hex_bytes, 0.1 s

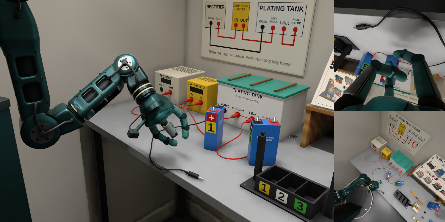R 35 370 754, 55 82 15, -20 -5 98, 30, tips 0 29 107, 17 10 152, -17 10 153. Base. Camera 437, 0 35 94, 100 0 0

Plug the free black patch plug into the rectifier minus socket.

8347877F88888D764BCCC800800800800800800800800800800800800
